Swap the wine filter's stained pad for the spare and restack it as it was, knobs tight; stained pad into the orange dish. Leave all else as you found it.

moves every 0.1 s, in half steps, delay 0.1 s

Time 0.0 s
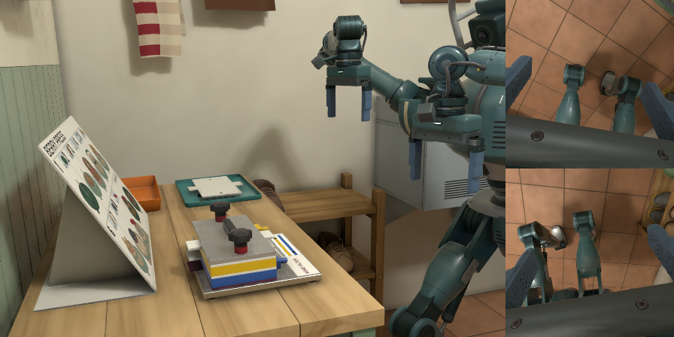C513 R555542548499600500445499584110e561500621 L583562458501600500445501583110e650519428

hold
R500496500 L500496500
R500484500e500484500 L500484500e500484500
R500466500e500466500 L500466500e500466500
R500454500e500456500 L500452500e500456500
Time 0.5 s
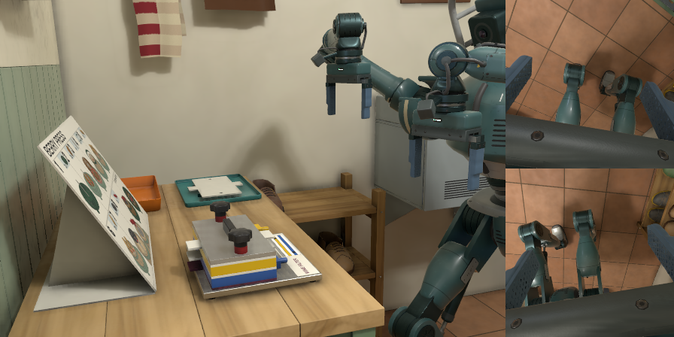C513 R555539547499600500445499584110e561499621 L583559458501600500445501583110e650517428

R500450500e501454498 L500448500e499454502
R500452500e501456498 L500452500e499454502
R500454500e500458500 L500456500e500456500
R500458500e500458500 L500460500e500460500
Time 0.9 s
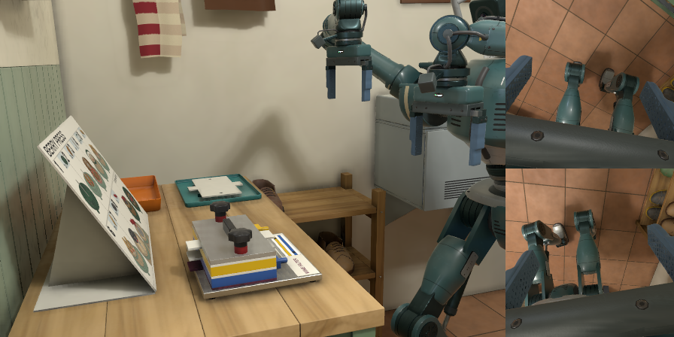C513 R555529547499600500445499584110e561489621 L583549458501600500445501583110e650507428

R500462500e500458500 L500462500e500460500
R500460500e500458500 L500460500e500460500
R500464500e499460502 L500464500e501460498
R500478500e497468501 L500478500e501468498
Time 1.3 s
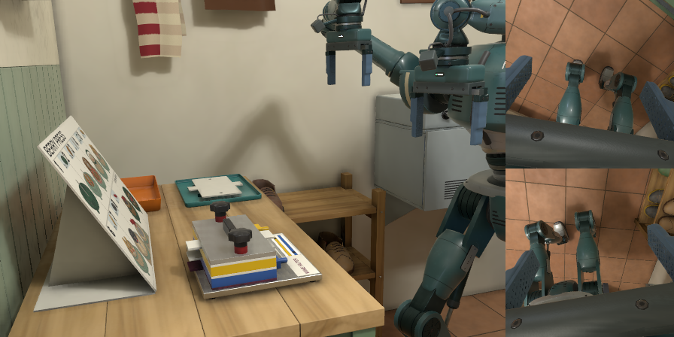C513 R555520547499600500445499584110e561480621 L583540458500600500445501583110e650498428

L500492500
hold
hold
hold
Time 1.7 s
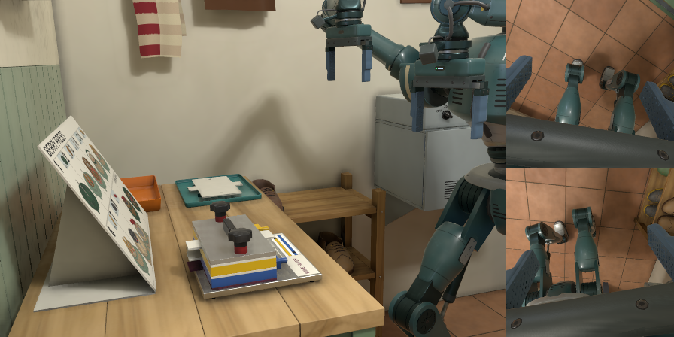C513 R555518548499600500445499584110e561476621 L583538458501600500445501583110e650494428

hold
R500498500 B502499500
B509497500
B521494501
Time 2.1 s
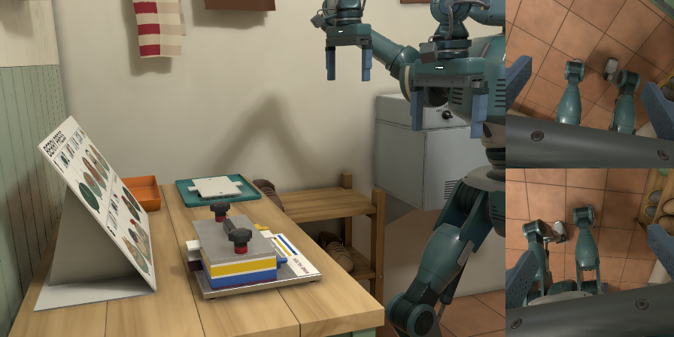C513 R555518547499600500445499584110e561476621 L582538458500600500445501583110e650494428

B534490501
B545486501
B553483501
B558481502
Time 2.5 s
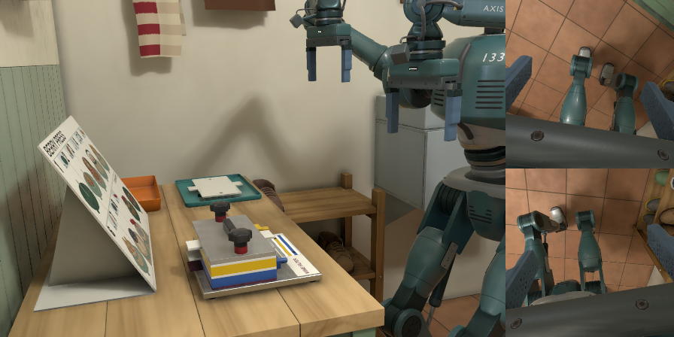C513 R539518543499600500445499584110e548476617 L567538453500600499445501583110e637494424

B560480502
B560481502
B558482502
B553483501
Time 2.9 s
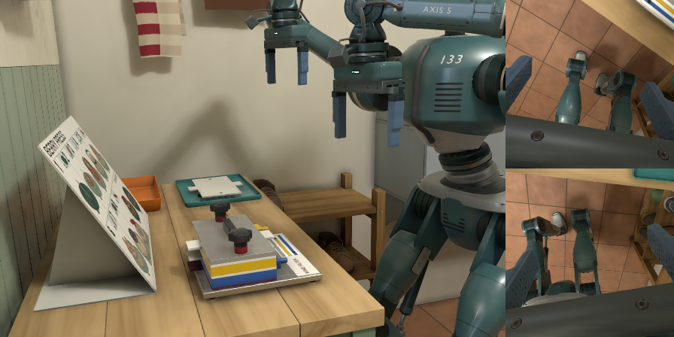C513 R516518536499600500445499583110e521476609 L544538446501600500444501583110e612494417

B544486501
B534489501
B523493501
B510497500
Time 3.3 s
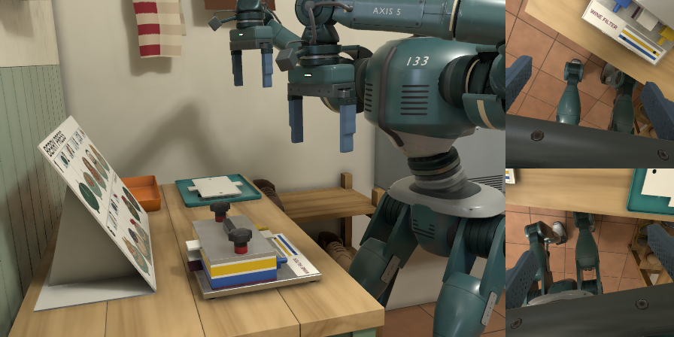C513 R494518529500600500444499583110e501476603 L523538439501600500444501583110e592494411

hold
hold
hold
hold
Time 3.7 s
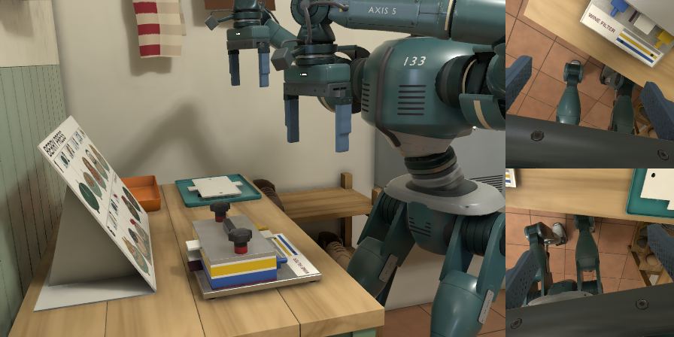C513 R494518529499600500444499583110e498476602 L523538439500600500444501583110e590494410

hold
hold
E500501
E494514
E482539
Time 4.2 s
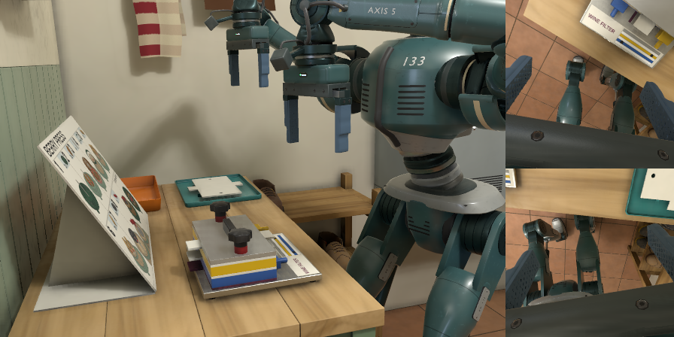C513 R493518529499600500444499583110e498476602 L522538439501600500444501583110e590494410

E470566
E465578
E471566
hold
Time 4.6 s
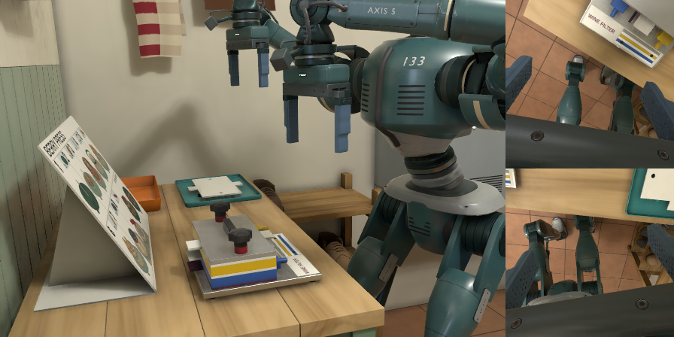C513 R493518529499600500444499583110e498476602 L522538439501600500444501583110e590494410

hold
hold
hold
hold
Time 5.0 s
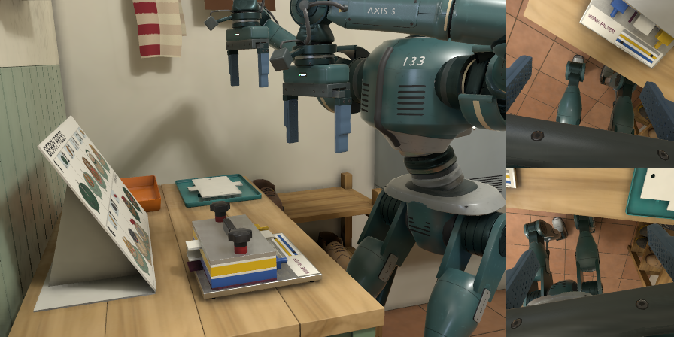C513 R493518529499600500444499583110e498476602 L522538439501600500444501583110e590494410

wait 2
R498508491500522500460 L496506489500522500460
R495516478500548500460 L493514476500548500460
R491524465500574500460e501480469 L489522459500574500460
R489530459500594498460e504474462 L485526447500594500460
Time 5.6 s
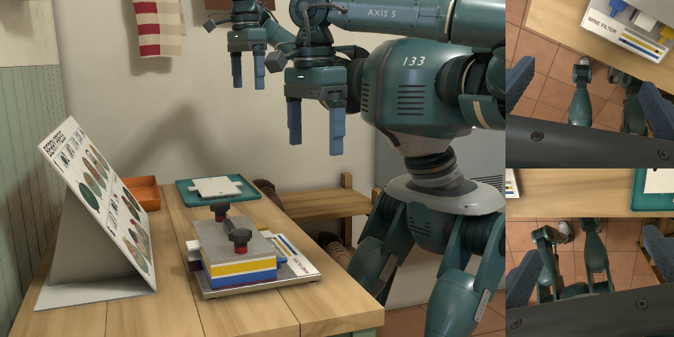C513 R493520527499600500459499591097e498475601 L521539437500600500459501591100e590496410

R488532454500606498462e504472456 L484528443500606502460
R486534454500610500500e492488453 L482530443500610502468
R486534452500610500500 L482530443500610502500
R486534454500610500500 L482530443498610500500e494520499
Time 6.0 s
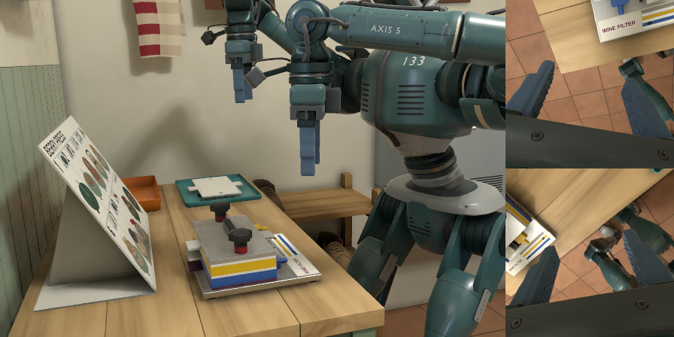C513 R490527517500600501532499595061e498470592 L518545425500600500531500595064e590502408

R486534454500612500500e493496451 L482530443498612502500e494516501
R488534452500612500500e491500451 L484530443500612502500e492518500
R488536452500610500500e487506450 L482530443500612502500e489518502
R488534452502610500500e489508450 L482530443498612502500
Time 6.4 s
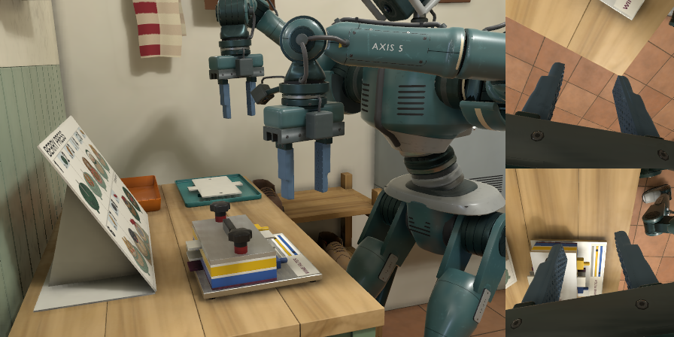C513 R487534507500600500591499541050e497469581 L515552413500600500591500542050e589506408

R486534454500610500500e488514452 L484530445498606502500
R486534454500612500500e493510451 L485526449498600500500
R486534452500612500500e493514451 L488520460498580500500
R486534452500610500500e491520451 L492514474498554502500
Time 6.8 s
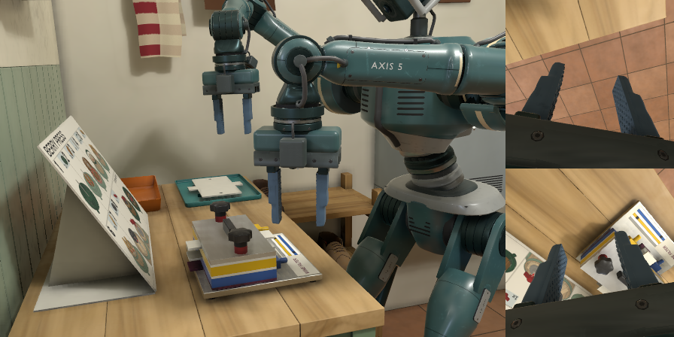C513 R485542497501600500592500461050e494471570 L511558401500600500594500466050e585510409

R486536454500610500500e493520451 L497508487500528502500
R486534454502612500500e495520450 L499502496
R488534454502610500500e497520448
R488534454500610500500e494526452
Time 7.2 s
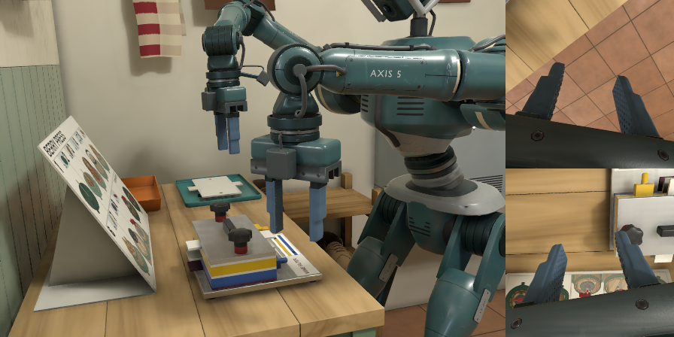C513 R481549487500600500534500406050e493475559 L510560397500600500582500443050e584511409

R486534454500612500500e499526451
R486534452500610500500e499530451
R488534454502606498500e503530449
R489532459502600498500e500536455
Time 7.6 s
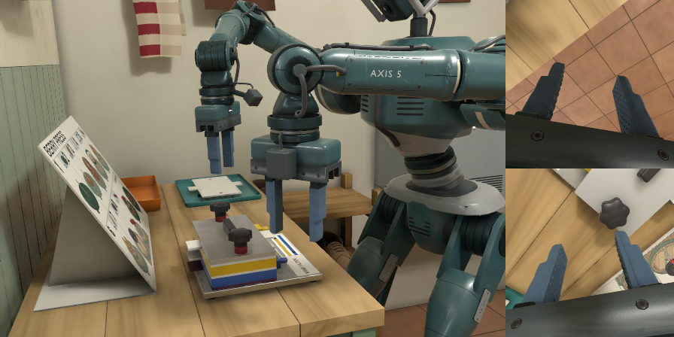C513 R479557477500600500455500411050e493481548 L510560397500600500582500443050e584511409

R491524467500578500500e501528469
R493516476500554500500 L500498500
R496508489500528500500
hold
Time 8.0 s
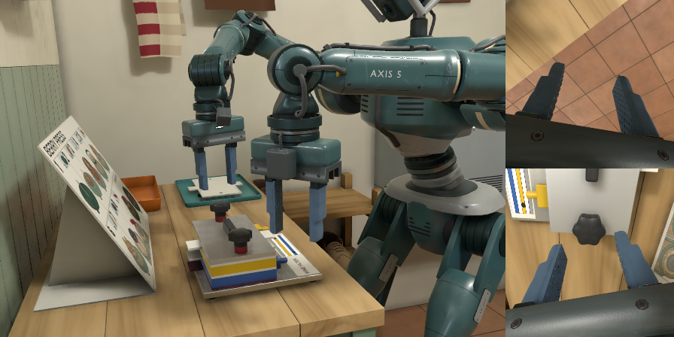C513 R477562469501600500413501451050e493487540 L510560397500600500582500443050e584511409

hold
hold
hold
R500512502500484502500
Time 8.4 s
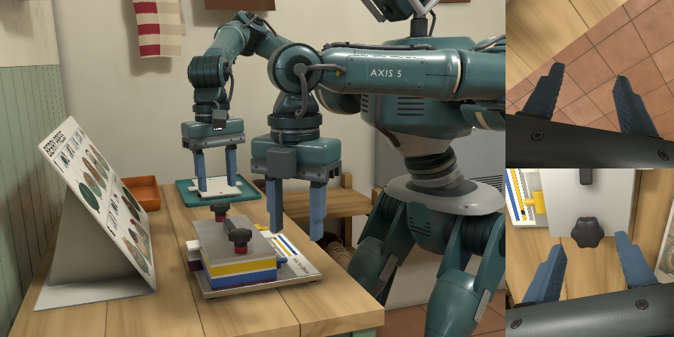C513 R477562469500600500411500454050e493487539 L510560397500600500582500443050e584511409

R499524504500472502500
R501538504500480500500
R502544502
R500538500
